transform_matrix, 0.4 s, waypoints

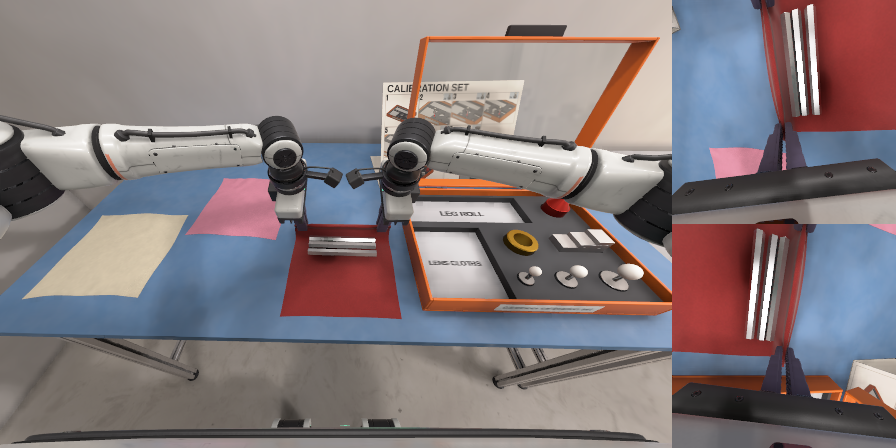R 529 -117 46, 24 -1 -97, 97 -1 24, 8. L 532 84 46, 23 -1 -97, -97 2 -23, 6. Base. Head 0 48. Camera 149 0 471, 67 0 -74, 0 -100 0
right matrix: 0.015 0.972 0.236 0.529 1.000 -0.014 -0.006 -0.117 -0.002 0.236 -0.972 0.046; gripper: 0.008
left matrix: -0.020 -0.973 0.230 0.532 -1.000 0.019 -0.007 0.084 0.002 -0.230 -0.973 0.046; gripper: 0.006
base: 0.000 0.000 0.000
head: -0.001 0.836

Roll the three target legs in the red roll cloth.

right matrix: 0.015 0.965 0.260 0.526 1.000 -0.014 -0.005 -0.117 -0.001 0.260 -0.966 0.049
left matrix: -0.019 -0.968 0.251 0.530 -1.000 0.018 -0.005 0.084 0.000 -0.251 -0.968 0.049
